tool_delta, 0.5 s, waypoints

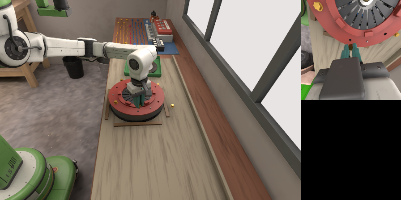R -21 548 565, 0 100 -1, 81 0 59, 13. Base. Camera 696, 4 68 73, 100 -6 0

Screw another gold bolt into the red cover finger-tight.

R505499513500501490495 B500500500
